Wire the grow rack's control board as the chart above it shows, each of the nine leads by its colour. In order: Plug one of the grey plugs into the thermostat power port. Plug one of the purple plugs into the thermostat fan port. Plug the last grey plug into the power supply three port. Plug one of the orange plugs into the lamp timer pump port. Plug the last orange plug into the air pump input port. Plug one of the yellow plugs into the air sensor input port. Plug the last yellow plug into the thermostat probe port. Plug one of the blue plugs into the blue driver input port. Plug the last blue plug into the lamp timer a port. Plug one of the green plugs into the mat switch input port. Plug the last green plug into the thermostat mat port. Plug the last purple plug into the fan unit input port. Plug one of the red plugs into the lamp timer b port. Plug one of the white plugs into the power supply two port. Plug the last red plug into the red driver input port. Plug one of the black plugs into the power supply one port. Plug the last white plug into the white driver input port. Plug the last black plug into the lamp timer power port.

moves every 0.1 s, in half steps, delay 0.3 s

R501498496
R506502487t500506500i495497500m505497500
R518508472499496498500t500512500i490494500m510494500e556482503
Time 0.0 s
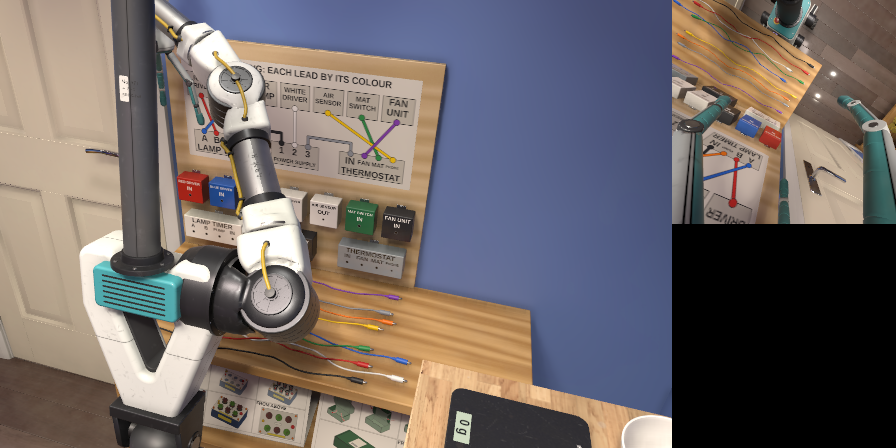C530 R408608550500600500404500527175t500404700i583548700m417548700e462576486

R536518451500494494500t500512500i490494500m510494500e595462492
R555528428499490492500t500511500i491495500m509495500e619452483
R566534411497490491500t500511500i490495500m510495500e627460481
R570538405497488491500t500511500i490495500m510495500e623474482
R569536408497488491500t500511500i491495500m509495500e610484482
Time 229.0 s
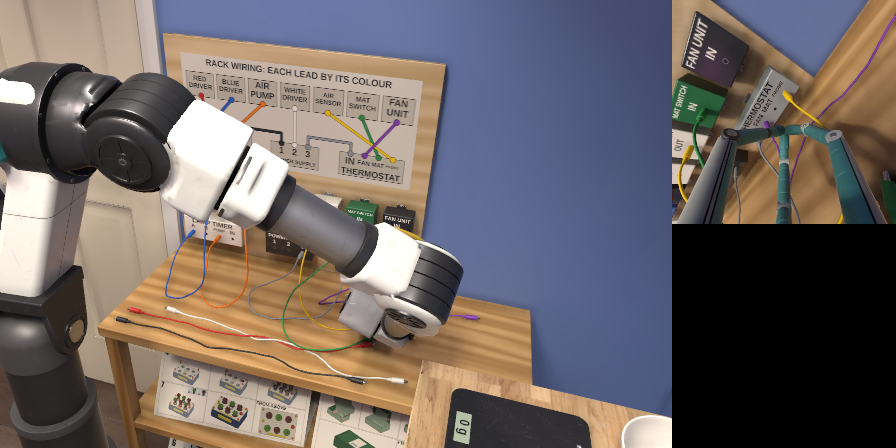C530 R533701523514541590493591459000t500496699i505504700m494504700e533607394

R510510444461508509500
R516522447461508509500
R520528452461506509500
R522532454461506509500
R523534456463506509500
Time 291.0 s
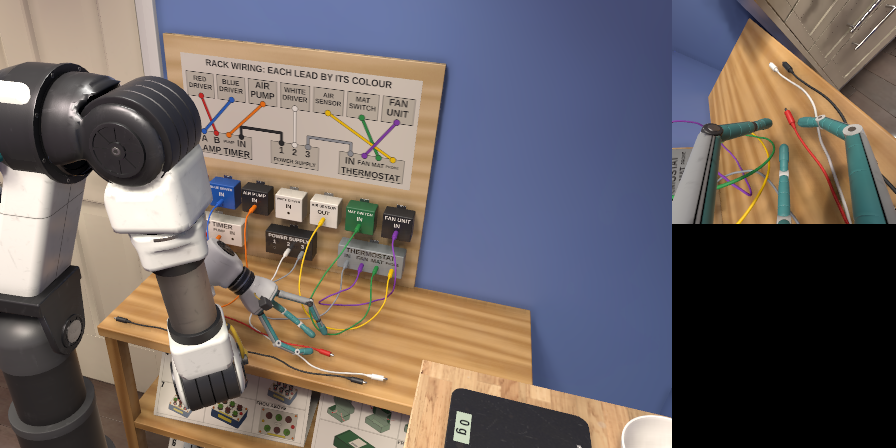C530 R500714485574567497433574503044t500473700i526516700m476514699e461655399

R498512499501500498500i495497500m509495500
R498518499t500505500i495497500m504498500
R498520499t500505500i495497500m504498500
R497518497t500505499i494497499m505497499
R498514499t500517494i479488492m522487492
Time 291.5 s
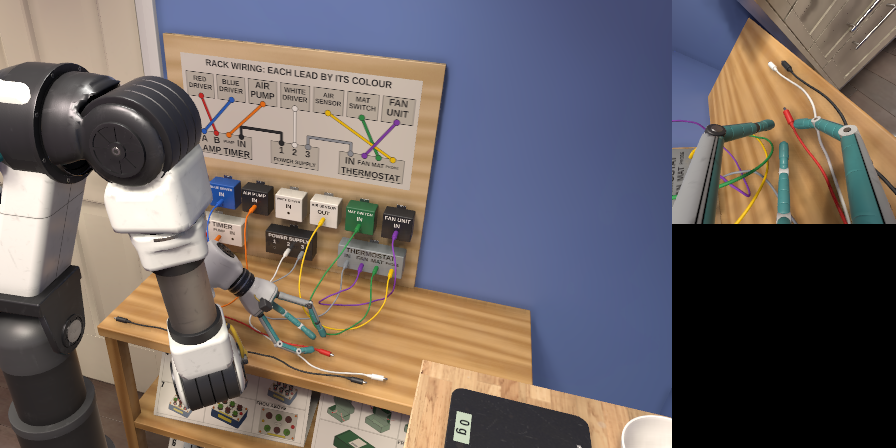C530 R500715485574567497433574503031t500478700i520511700m482510699e461655399

R498508499t500503499i496498499m503498499
Rt500497502i504502502m495503502
R498500499
Ri507505502
hold
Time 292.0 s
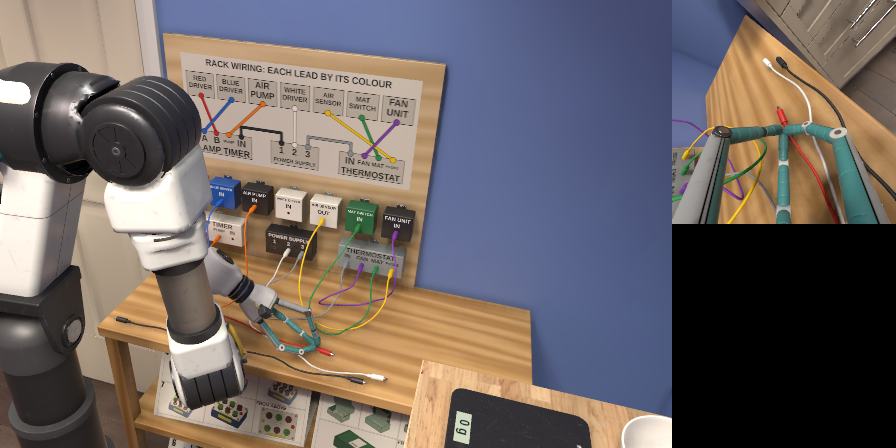C530 R500719485575566497434575503001t500491696i506503696m495502695e460655399

Rm497503501
Rt500501500m498502502
Rt500506500i498500501m502499501
R498502499i497500501m503499501
Rt500506500i497499501m504499500
R499502496t500506500i496499501m505499500
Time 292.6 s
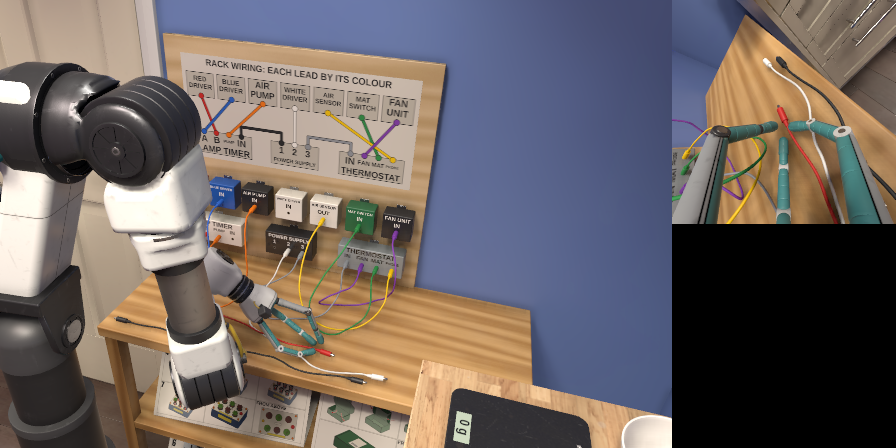C530 R500719485575566497434575503018t500483700i514507699m487507699e460655399

R499502496t500506499i496499500m505499500
R499502494t500506499i495499500m504499500
R497500497t500505500i495499500m504499500
R497500497m504499500
R497498497t500506500i495499500m505499500
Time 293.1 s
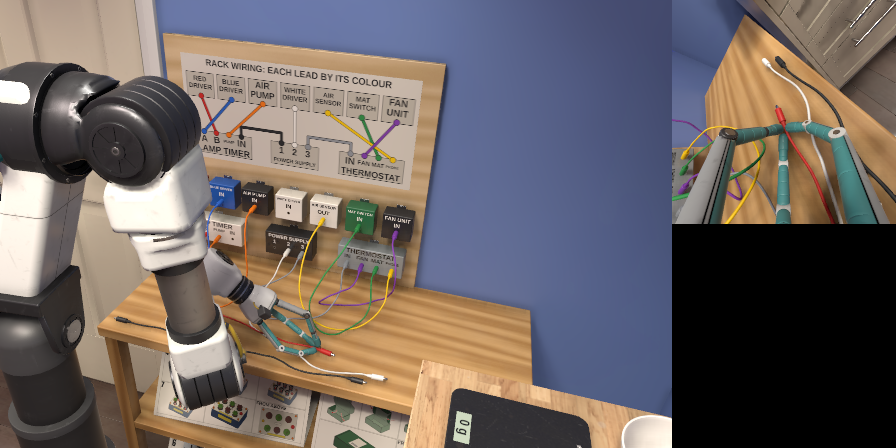C530 R500719485575567497434575503003t500493700i509503699m492503699e460655399

R499496496t500501499i494498499m506498499
R499490496i493498499m507498499
R497482497i492497499m507497499
R496470499m507497499
R492458500t500504499i494498498m506498498
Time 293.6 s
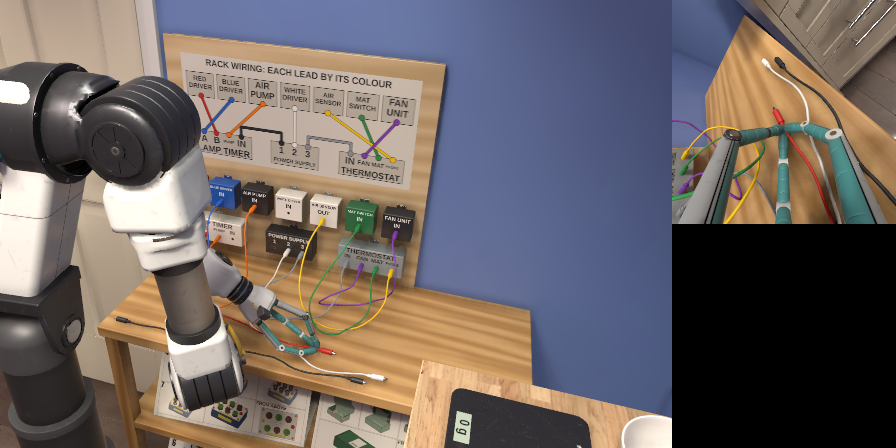C530 R500719484575567498434575503001t500495701i507503701m493503701e460655399

R490450500t500511496i486493493m514493493
R487448499t500517493i478489489m522489489
R489458498t500519492i474487487m525487487
hold
hold
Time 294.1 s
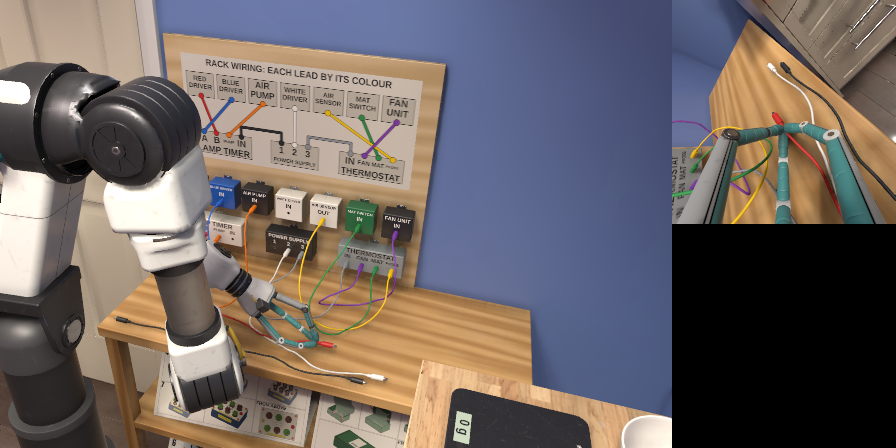C530 R499713484574567498433574503000t500495700i506502701m494502701e460655398

hold
R498496499
hold
R493484504500498500500t500525488i465481480m535480480
R482464512500492500500t500529486i461478476m539478476
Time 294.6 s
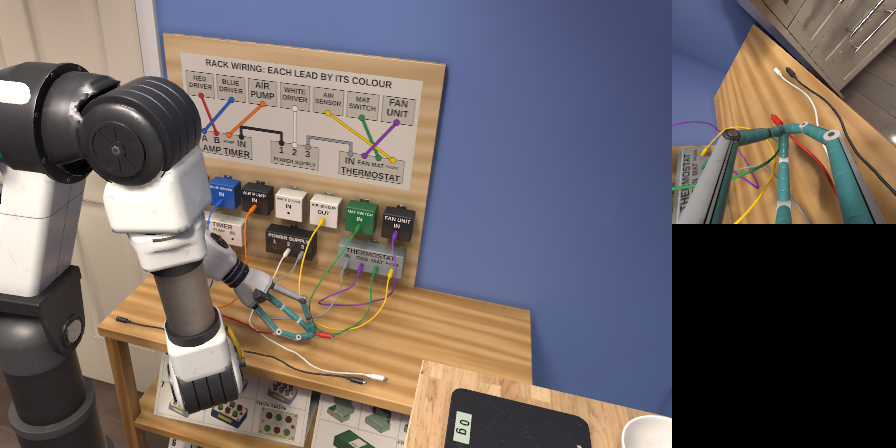C530 R498708484574567497433575503000t500497699i505502701m495502700e460655398

R467434526500486498500t500529485i460478475e489500507
R454406540501478498500m539477475e454504507
R443386548501474498500e415504507
R438376550501472498500t500527487e397502510
R432380551501470496500e413498516
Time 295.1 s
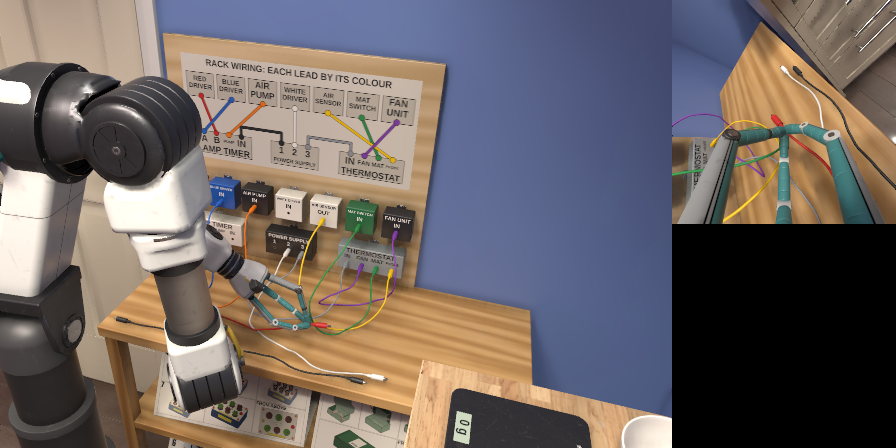C530 R494701487575566502434575499000t500499698i505503701m495503700e460655398

R424388553503466495500e443496521
R411406558503462495500
R397424559503458495500
R385448560503456495500
R376470558503454495500
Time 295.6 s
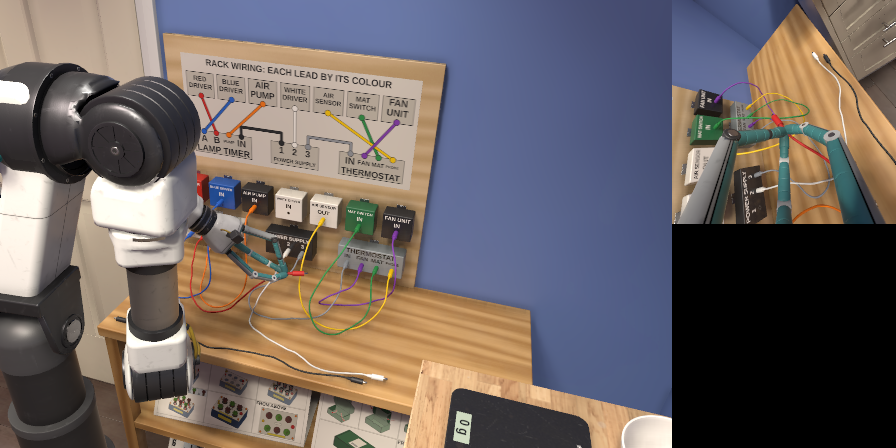C530 R480676500573565520436576485000t500499697i505503701m495503700e442655401

R372488557503452495500
R368498558503452495500
R368500558503452497500
R367502556503452497500
R369502555503450497500e508496525
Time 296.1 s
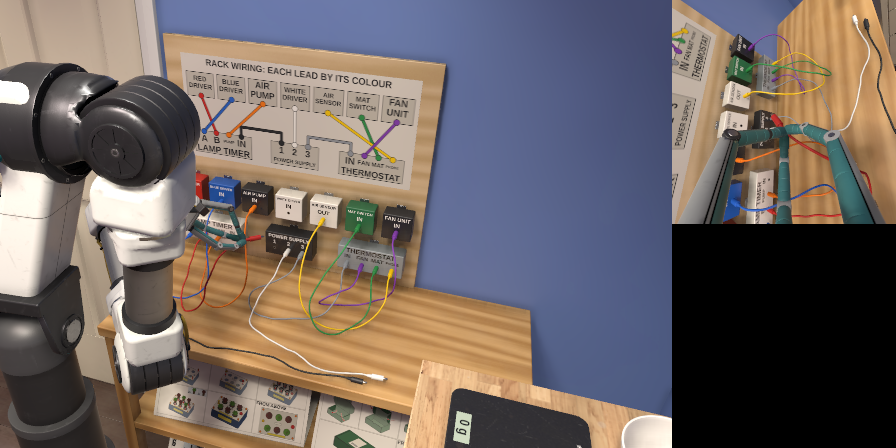C530 R456667513566563542446578468000t500499697i505503701m495503700e438654405

R370504557503450497500e512496532
R378506566501452498500
R387508578501452498500
R409512593501458498500
R437516607502464500500
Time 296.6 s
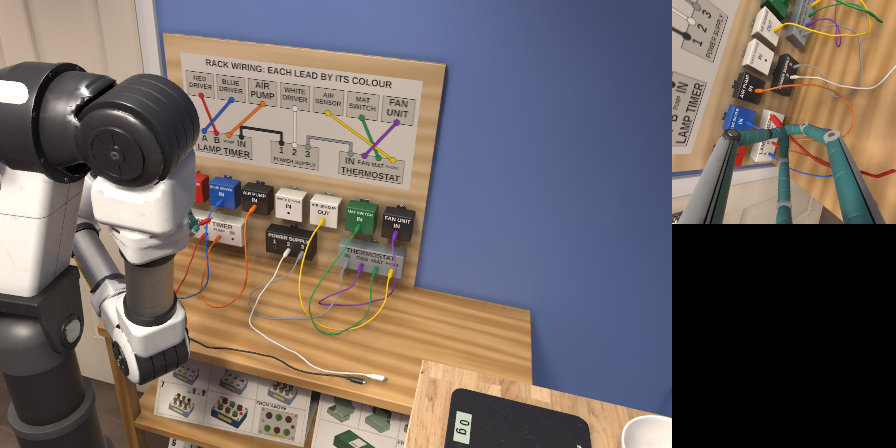C530 R423668529546560566465580452000t500499697i505503701m495503700e437653410

R464518609502472500500
R486518600502478500500
R498514579502484500500
R505512558500490500500
R504506536500494502500
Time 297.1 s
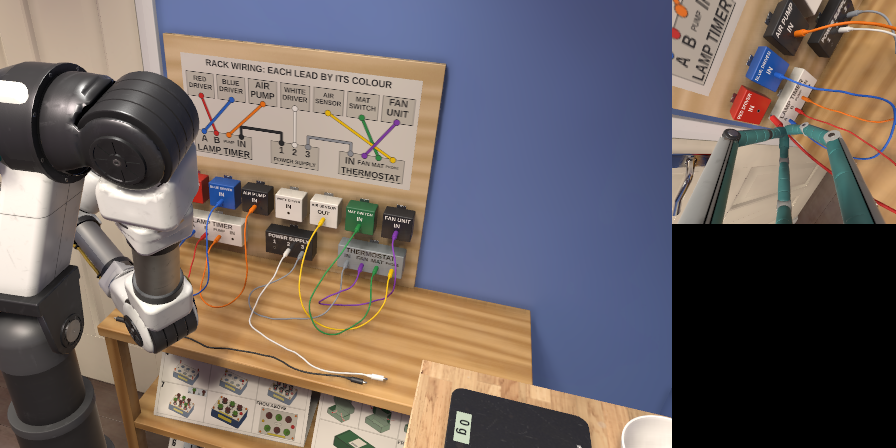C530 R406671549529558576480581445000t500499697i505503701m495503700e437650424

R502502518
hold
hold
hold
hold
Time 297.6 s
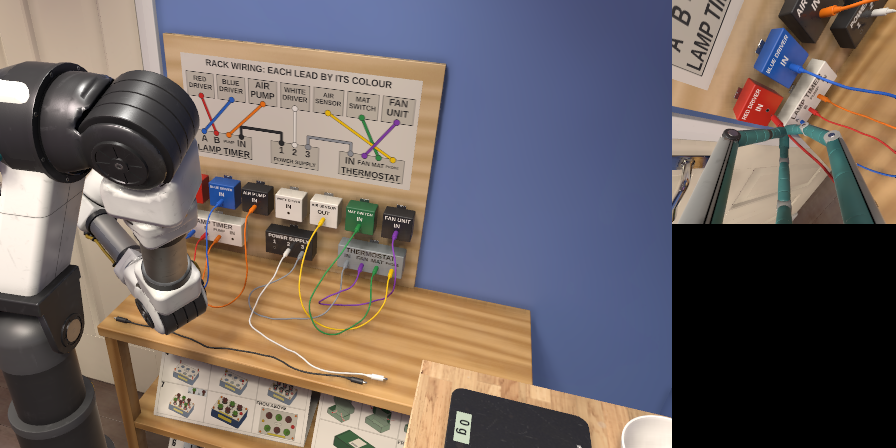C530 R406674562522558578484581444000t500499697i505504701m495503700e439647432

hold
hold
hold
hold
R502494508494500501500
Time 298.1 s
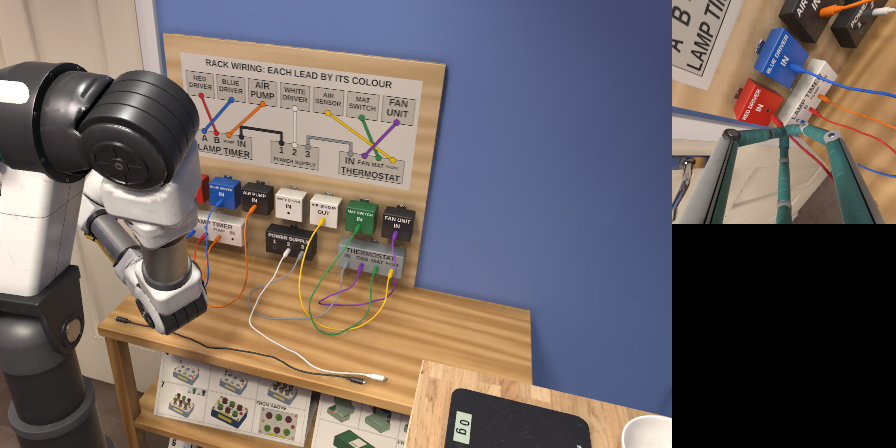C530 R406674562522558578484582444000t500499697i505503701m495503700e439647432

R504490516488500503500
R505486523488500503500
R503490522490500502500
R504494518
R501496514
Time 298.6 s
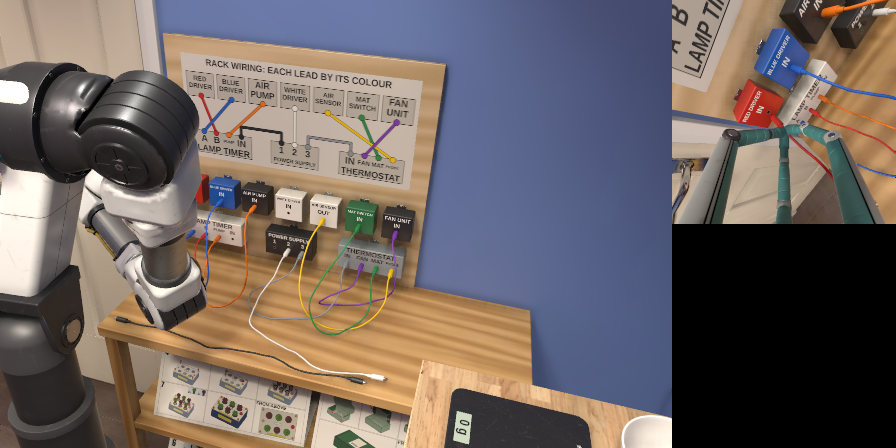C530 R407673564522561576483579441000t500499697i504504701m495503700e439647434

R500498508498500500500
hold
hold
hold
hold
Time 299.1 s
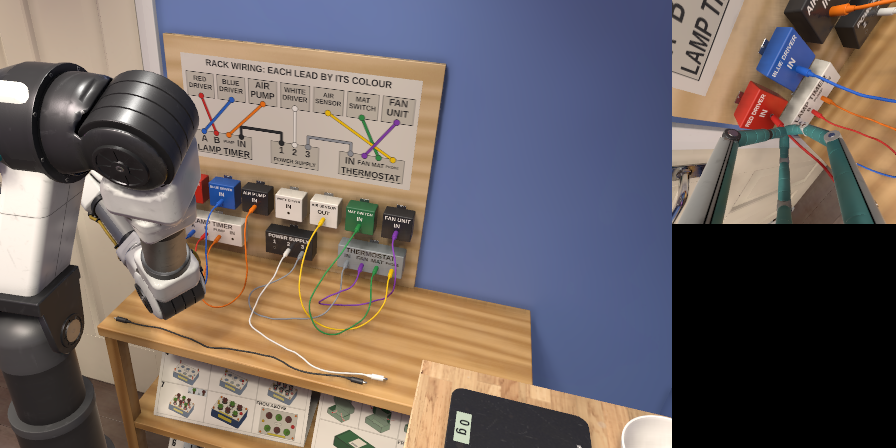C530 R408672567521564574482577438000t500499697i504504701m495503700e438644438

R501496506
R504494509
R505492513
R506492515
R506494517
R507496519
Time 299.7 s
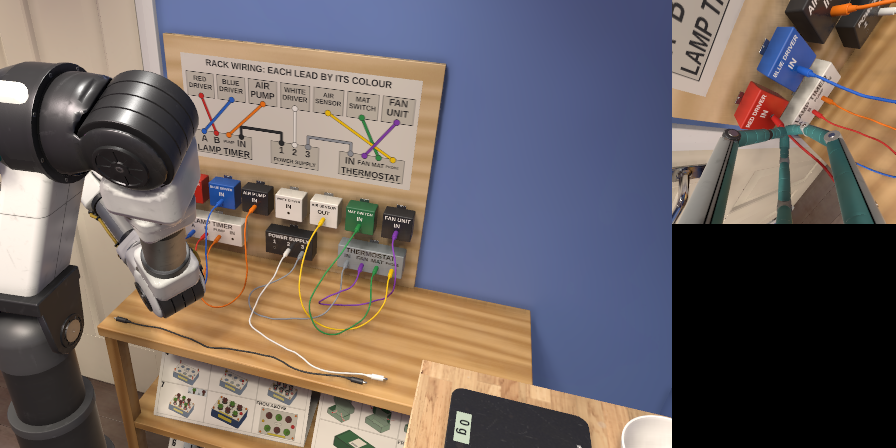C530 R408672568521565573482576438000t500500697i504504701m496504700e437644439

R509496521
R509498521
R509498521t500521490i466476478m535477479
Rt500516493i472480483m528480484
Ri472480484
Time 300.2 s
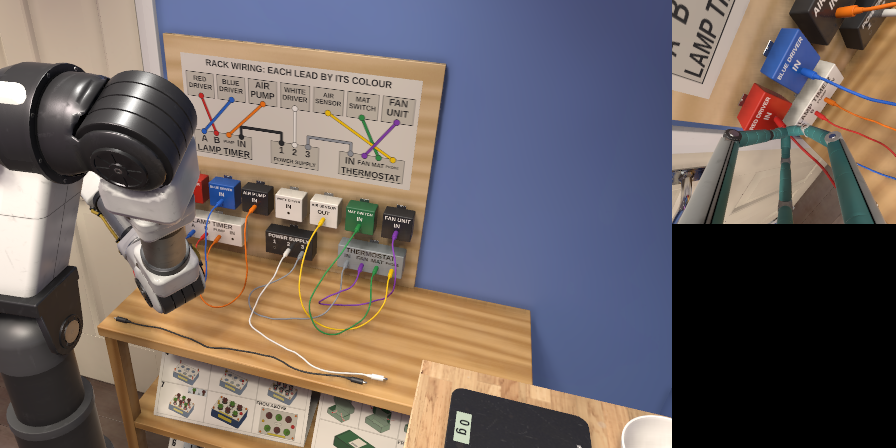C530 R408671569521565573482576438000t500501697i504506701m496506700e437643440

Rt500517493i470479483m529479483
Rt500518492i469478482m531478482
Rt500516493i471479483m529479484
R504496507t500506497i482485489m518485490
R503496503t500486501i503497496m497497497
R502496500t500473503i517505499m483506499
R500492492t500474503i520507500m480508500
R495490481i518508501m483509501
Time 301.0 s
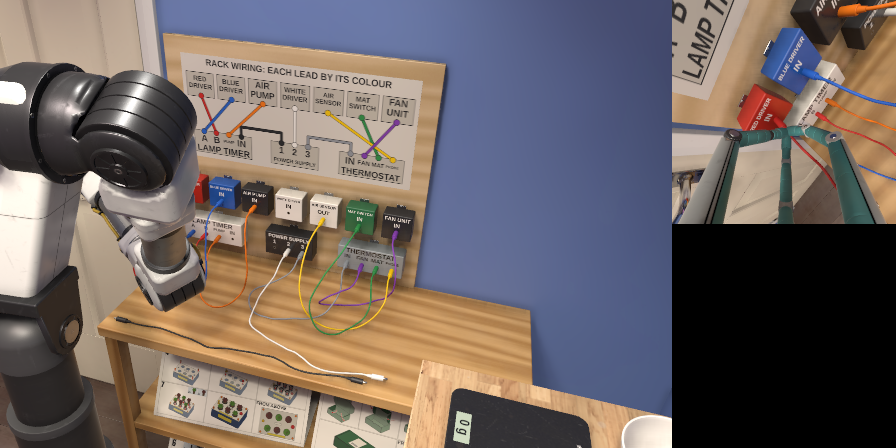C530 R408672570521565573482576437000t500501697i504507701m496507700e437643441

R490484467502500500500t500496500i506504500m494503500
R486476458
R481466447i499500500
R476448432e485516462
R475442420500498500500e486518456
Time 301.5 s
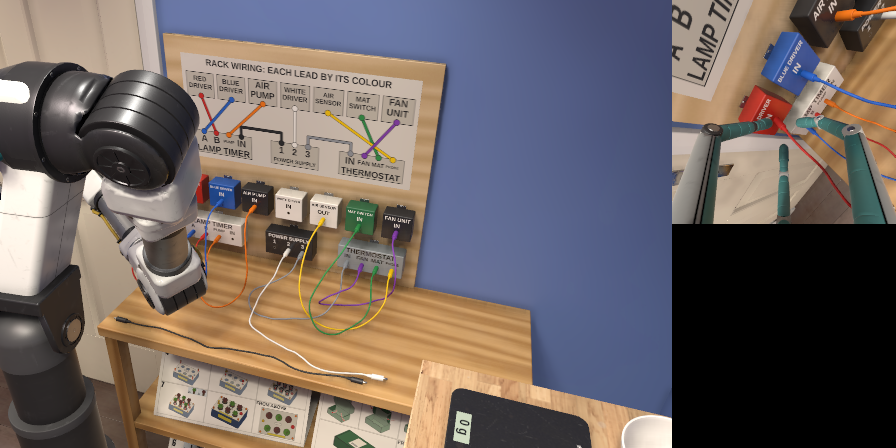C530 R409671569521564574482577438042t500473700i524514699m476514699e438644439

R485464419500486500500
R501500426500470498500
R513532425498454499500
R516542420498444499500
R517546416498440499500
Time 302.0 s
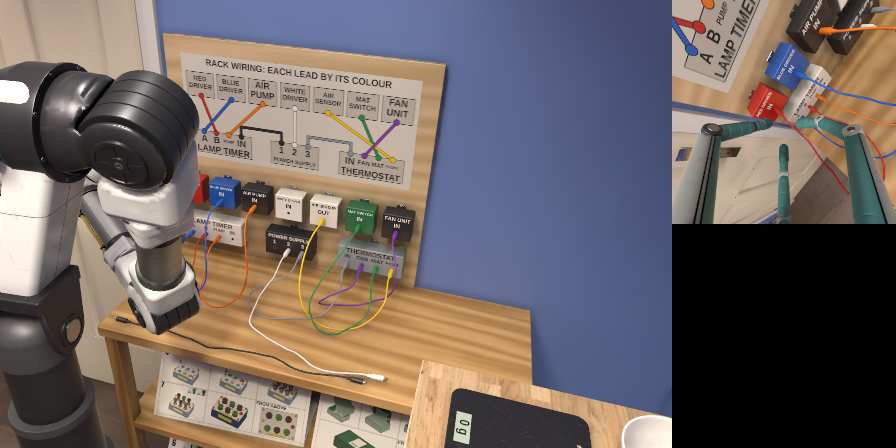C530 R404661554519564575484577438042t500473699i524514699m476514699e437648430

R517546414498438499500
R515548416498438500500e648486430
R513546417498438500500e653470444
R513546417498438500500e671444466
R514546419498438500500e688416497
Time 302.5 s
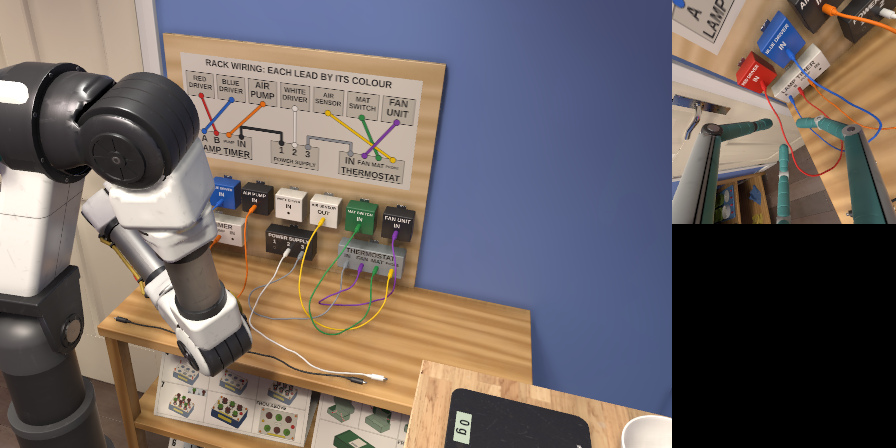C530 R406670537490565575510576436042t500473699i524514699m476514699e464653413

R514548421498438500500e688392522
R516550420498438500500e671378538
R516548420498438500500e648368552
R515548423496438499500e620368564
R510548430496442499500e590376576
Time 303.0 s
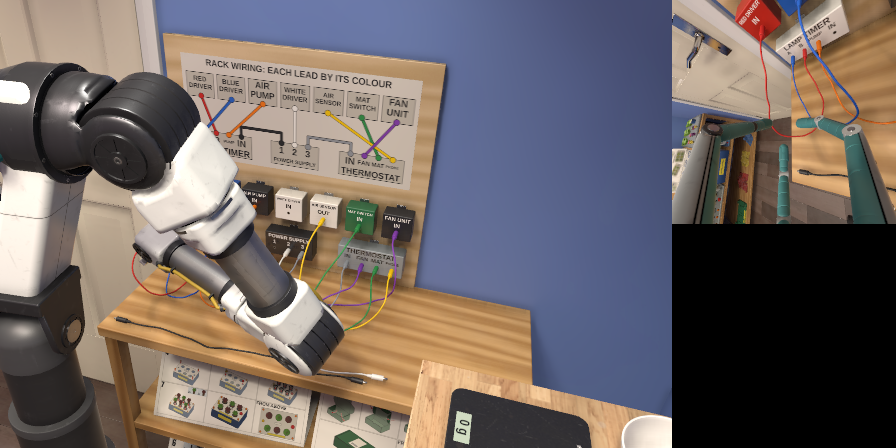C530 R407680518457566562539575447041t500473699i524514699m476514699e500640408

R504550439496450501500e558392583
R490552457498464500500e526430576
R476554475498478499500e499468564
R467544489e484496547
R472530496e484504528
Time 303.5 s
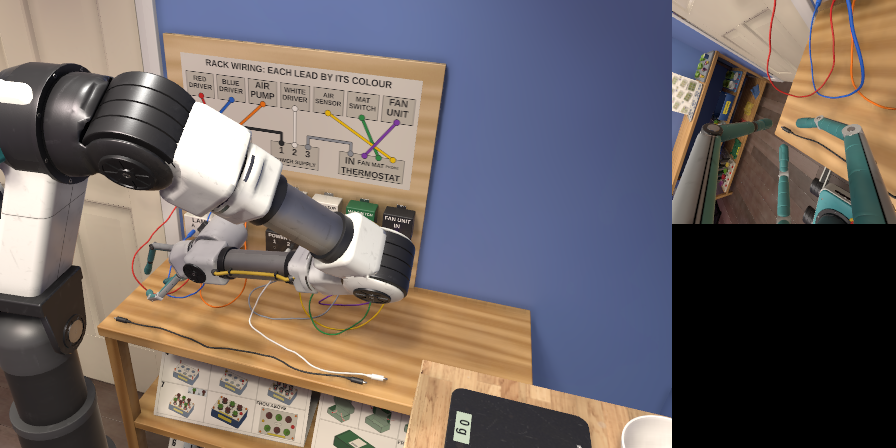C530 R408691500435566537558575468041t500473699i524514699m476514699e524615420

R481514498500498500500
hold
hold
hold
R475526508500502500500t500502500i498499500m502499500e478518513
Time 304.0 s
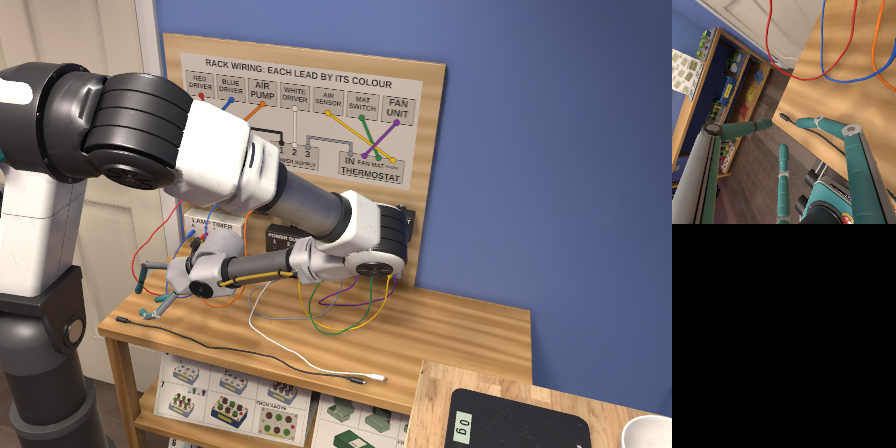C530 R404700497432567530561574472041t500473699i524514699m476514699e521613430

R453554517500504500500t500504500i496498500m504498500e455538527
R437578521500506500500t500504500e435556532
R440580522502508500500t500504500i496498500m503498500e432562518
R456568514t500504500i497498500m503498500e445554501
R475552506t500504500i497498500m503498500e461540491
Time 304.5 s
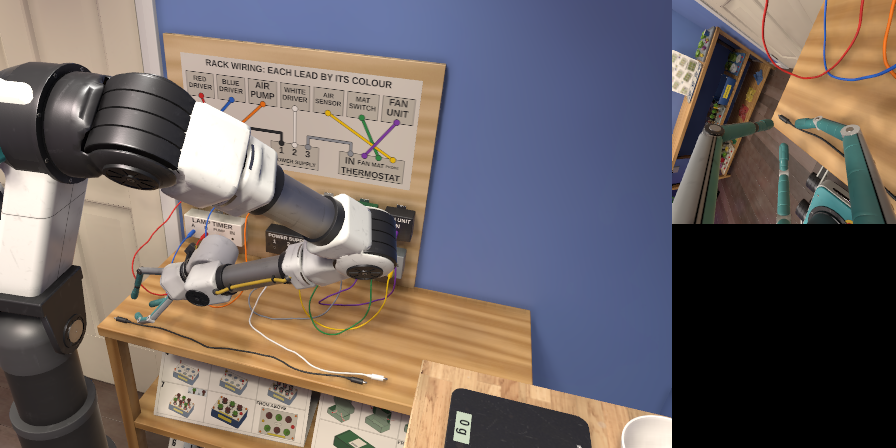C530 R399706498432567531561574472036t500476699i521513699m479512699e518616432

R490530502t500504500i497498500m503498500e481522490
R496516499t500504500i497498500m503498500
Rt500504501i497499501m503499501
R500504498t500504500i497500501m504500501
R500504498t500505500i496500501m504500501
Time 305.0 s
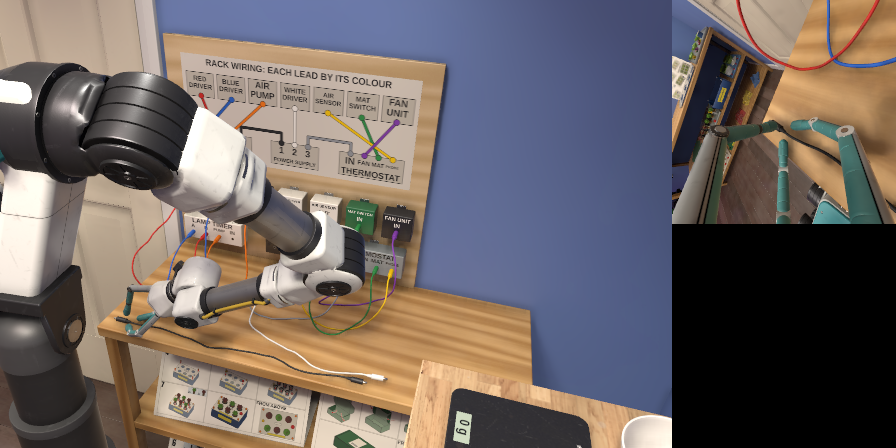C530 R392718501433566533560575471025t500482699i517509699m483509699e506626434

Rt500506500i496500501m505500501
Rt500505500i495500500m505500500
Rt500505500i495500500m505500500
R500498500t500506500i495500500m505499500
R500494502i496500500m504499500
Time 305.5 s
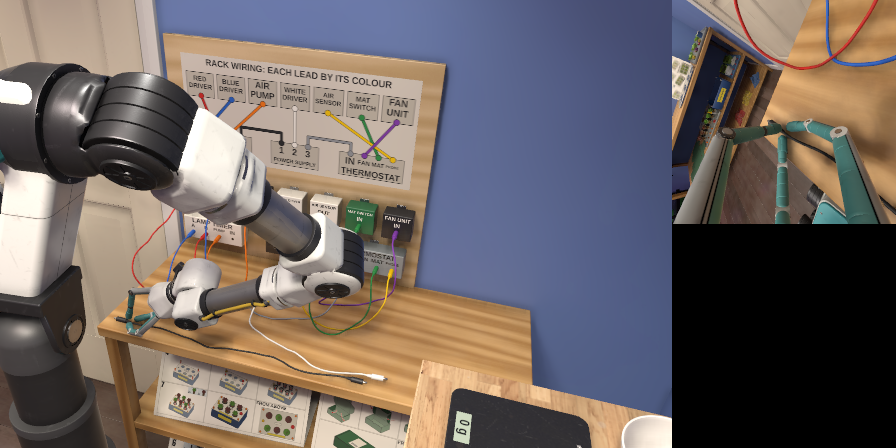C530 R392719501433566533560575471009t500490700i511504699m489504699e506627433

R504486507t500500499i496499500m505499500
R505478513t500499499i495498500m506498500
R509466522i495497500
R512456526i494497499m507497499
R514450523i492496498m508496498
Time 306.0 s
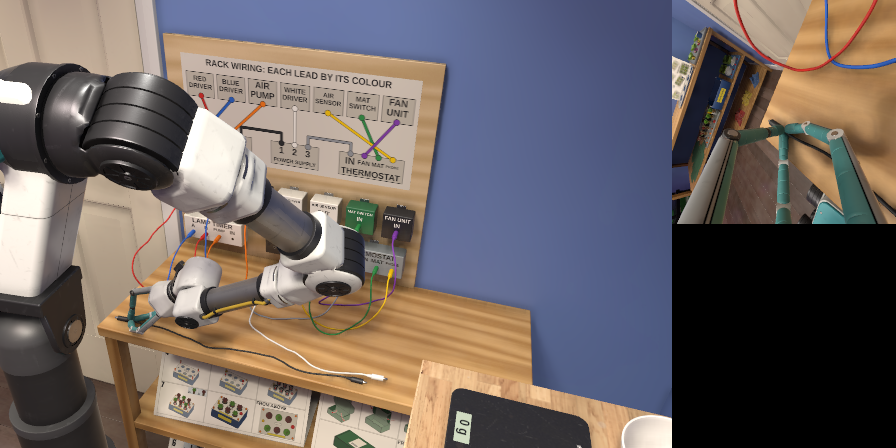C530 R392718502433567533560575471002t500494700i507504700m493503700e506627434

R512450518t500502499i493497497m507497497
R509464510t500509496i485493493m515493493
Rt500515494i478489489m522489489
Rt500517494i476488488m525488488
Rt500516494i476488488
